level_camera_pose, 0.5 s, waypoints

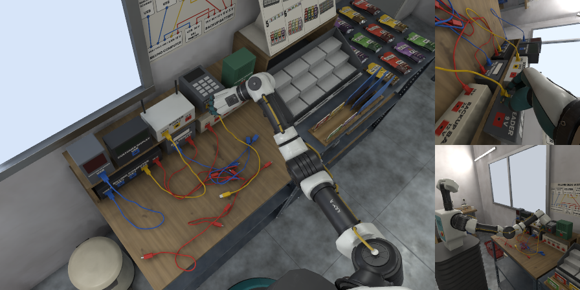R 27 964 726, -49 74 46, -72 -4 -70, 1, tips 17 36 124, 16 59 126, 7 45 62, -10 43 56, -22 42 51. Base. Camera 1967, 4 86 51, 100 -5 0
R507741432451574546428496430001t500500500i500500500m500500500r500500500l500500500 B500500500

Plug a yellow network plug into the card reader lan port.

R506741433451574547428496430000t502533483i506465481l501499500
